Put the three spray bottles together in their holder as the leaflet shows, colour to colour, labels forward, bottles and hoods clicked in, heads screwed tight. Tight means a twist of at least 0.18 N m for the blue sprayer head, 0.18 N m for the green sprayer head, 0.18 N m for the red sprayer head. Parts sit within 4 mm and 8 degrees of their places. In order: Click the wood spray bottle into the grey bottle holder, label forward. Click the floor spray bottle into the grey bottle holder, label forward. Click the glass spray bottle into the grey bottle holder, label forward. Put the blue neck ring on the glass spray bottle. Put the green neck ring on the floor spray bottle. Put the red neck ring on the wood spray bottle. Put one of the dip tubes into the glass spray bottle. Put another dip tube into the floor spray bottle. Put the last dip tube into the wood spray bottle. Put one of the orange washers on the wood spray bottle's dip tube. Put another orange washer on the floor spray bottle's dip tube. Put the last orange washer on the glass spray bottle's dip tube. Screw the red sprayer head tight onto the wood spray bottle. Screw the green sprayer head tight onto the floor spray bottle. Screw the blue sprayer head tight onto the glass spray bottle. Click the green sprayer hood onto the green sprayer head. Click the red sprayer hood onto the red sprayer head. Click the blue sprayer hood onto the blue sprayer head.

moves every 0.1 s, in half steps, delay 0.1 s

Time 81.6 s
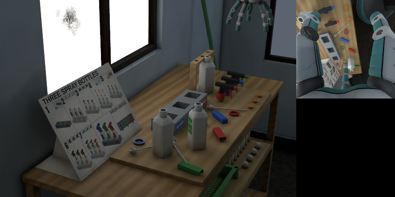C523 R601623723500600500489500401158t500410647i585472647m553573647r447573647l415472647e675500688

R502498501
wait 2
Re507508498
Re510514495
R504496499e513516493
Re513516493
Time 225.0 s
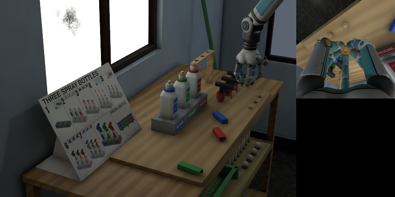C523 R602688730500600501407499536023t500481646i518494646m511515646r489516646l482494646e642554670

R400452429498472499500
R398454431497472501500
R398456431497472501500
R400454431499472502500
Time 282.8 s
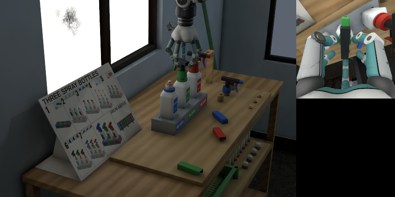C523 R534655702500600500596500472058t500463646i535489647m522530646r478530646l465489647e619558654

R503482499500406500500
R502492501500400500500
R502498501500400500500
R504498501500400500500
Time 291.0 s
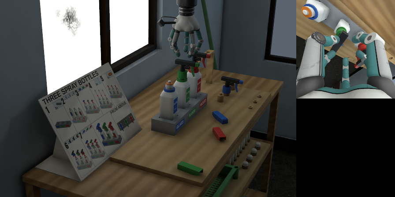C523 R536647708500600500568500574058t500463646i536489646m522530647r478530647l465488647e620558656

R551492560500416500500
R551494560500416500500
R551496560500414500500
R551498558499414502500
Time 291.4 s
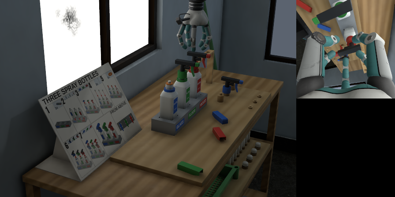C523 R547645722500600499510501599058t500463646i536489646m522530647r478530647l465488647e624557660

R551500558499414502500
R551504558500414500500
R550508555500412500500
R549518551499410502500
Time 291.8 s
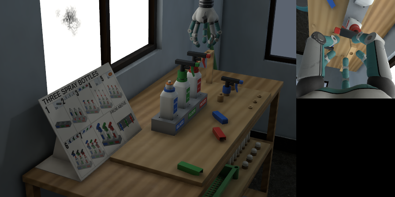C523 R558646734500600498447501585058t500463646i536489646m522530647r478530647l465488647e628557665

R547528546501410503500
R544540541502410501500
R541548536502408501500
R540554533502406501500
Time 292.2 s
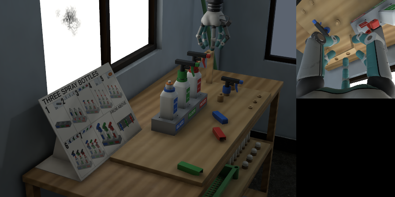C523 R568654745500600498405500531058t500463646i536489646m522530647r478530647l465488647e630559671

R540556533504406501500
R541558531502406501500
R541558531502406501500
R539562531502408501500
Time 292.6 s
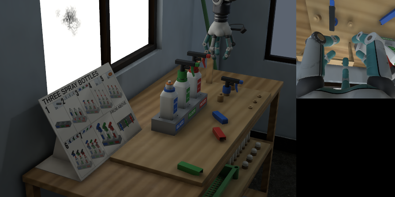C523 R577667752500600499408499460058t500463646i536489646m522530647r478530647l465488647e631563676

R539564529502408501500
R539566529502406501500
R537566528502410501500
R529560522502430501500
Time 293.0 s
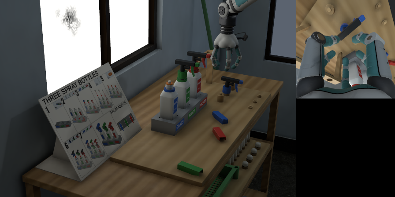C523 R586684760500600499464499407058t500463646i536489646m522530647r478530647l465488647e632570685

R517552514502456501500
R509530505500478500500
hold
R503498499
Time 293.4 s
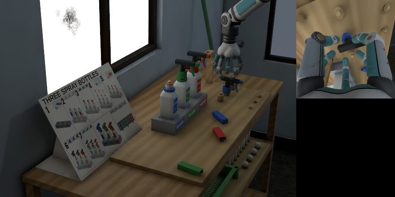C523 R588691762500600499485499401058t500463646i536489646m522530647r478530647l465488647e632573688

hold
R501500498
R497514497502498501500
R495534494
R497550495503498499500
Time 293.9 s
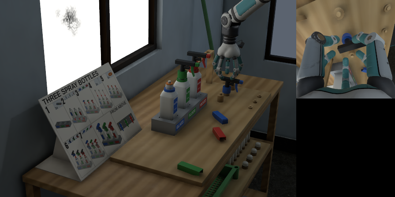C523 R588693762500600500485500401058t500463646i536489646m522530647r478530647l465488647e631574688

R501554496
R506544495
R510532495
R509518497
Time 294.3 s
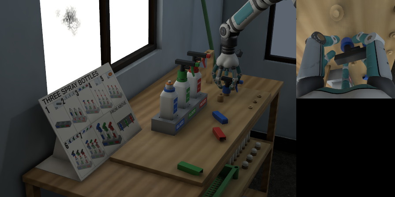C523 R588704761501600501486501401058t500463646i536489646m522530647r478530647l465488647e629579691

hold
hold
Rt500501500i499500500m498499500r501499500l501501500
Rt500505500i496501500m496496500r503496500l504502500
Rt500508500i493502500m495493500r505493500l508503500
